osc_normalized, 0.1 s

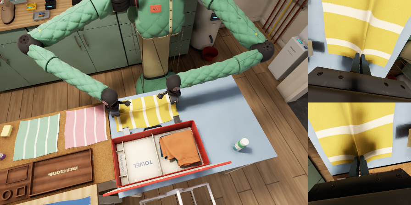R 609 -401 859, 0 1 -100, 100 1 0, 6. L 608 -55 858, 0 0 -100, -100 0 0, 4. Base. Camera 1119 -261 1836, -48 9 -87, 23 97 -3

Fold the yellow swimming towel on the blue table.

[0.003, -0.003, 0.044, 0.000, 0.000, 0.000, 0.87, 0.003, 0.002, 0.045, 0.000, 0.000, 0.000, 1.00, 0.000, 0.000, 0.000]
